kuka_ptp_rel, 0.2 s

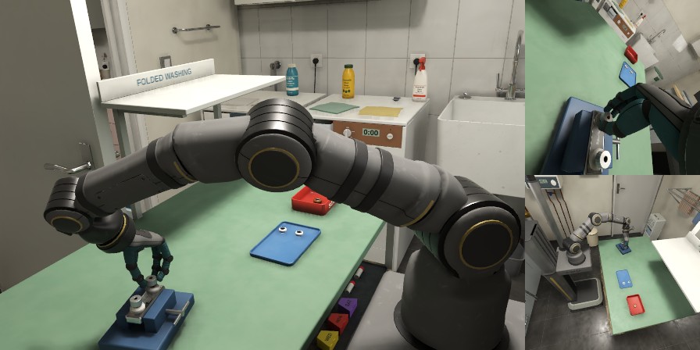R joints -35 55 -22 61 -13 85 123, 537 101 86, 0 0 -100, -19 -98 0, 16, tips 13 23 105, 20 51 105, 5 52 105. Torso joints 582. Base. Camera 35 534 512, 48 -80 -36, -87 -49 -6

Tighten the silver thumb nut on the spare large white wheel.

PTP_REL {A1 -2.84, A2 -7.07, A3 0.14, A4 12.37, A5 -6.71, A6 -13.06, A7 -8.76}
GRIP(26.1)
SET_thumb({thumb_x -0.4, thumb_y -4.4, thumb_z -0.1})
SET_index({index_x 0.5, index_y 7.4, index_z -0.4})
SET_middle({middle_x 0.0, middle_y 6.5, middle_z 0.3})
